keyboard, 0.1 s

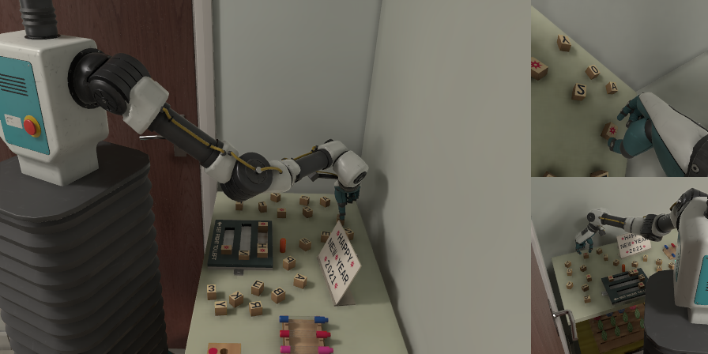R 248 722 1173, 8 100 0, 8 0 100, 21, tips 15 21 125, 15 72 125, 6 43 74, -10 40 66, -21 39 59. Base. Camera 1583, 1 46 89, 100 -2 0

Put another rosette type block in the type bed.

> f4 x1
